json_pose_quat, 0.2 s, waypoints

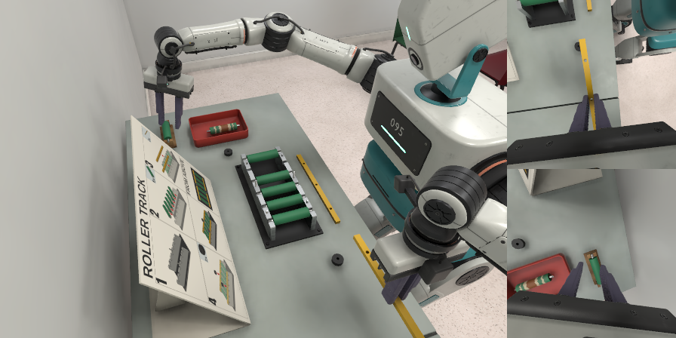R 646 -386 888, 18 -8 -98, 89 -40 19, 41. L 294 293 922, -1 0 -100, -100 -4 1, 12. Base. Camera 588 497 1495, -16 -70 -70, -97 25 -3
{"right": {"position": [0.646, -0.386, 0.888], "rotation": [0.082, 0.836, 0.540, 0.052], "gripper": 0.041}, "left": {"position": [0.294, 0.293, 0.922], "rotation": [0.002, 0.721, -0.693, -0.002], "gripper": 0.012}, "base": [0.000, 0.000, 0.000]}

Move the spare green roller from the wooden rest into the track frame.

{"right": {"position": [0.661, -0.410, 0.876], "rotation": [0.096, 0.723, 0.678, 0.091]}, "left": {"gripper": 0.000}}
